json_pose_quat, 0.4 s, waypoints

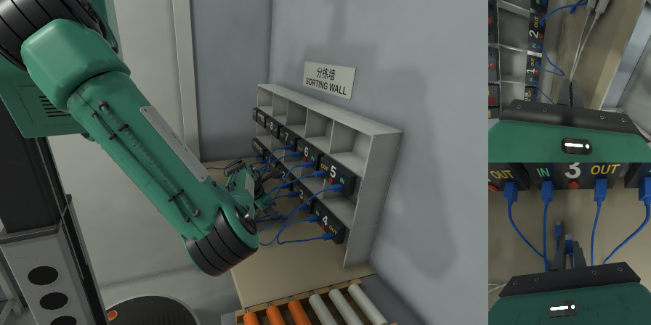R 549 -67 67, 57 8 -82, 14 -99 0, 15. L 414 189 38, 93 -23 -29, -30 -3 -95, 3. Base. Camera 190 -742 605, 32 85 -42, 94 -35 1
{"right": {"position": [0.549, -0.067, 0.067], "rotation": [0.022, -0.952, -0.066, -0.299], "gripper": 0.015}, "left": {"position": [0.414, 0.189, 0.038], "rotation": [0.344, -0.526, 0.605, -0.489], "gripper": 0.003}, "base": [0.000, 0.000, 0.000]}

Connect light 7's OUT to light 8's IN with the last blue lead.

{"right": {"position": [0.486, -0.060, 0.100], "rotation": [0.022, -0.950, -0.063, -0.305], "gripper": 0.000}, "left": {"position": [0.416, 0.186, 0.029], "rotation": [0.268, -0.580, 0.611, -0.468], "gripper": 0.022}}
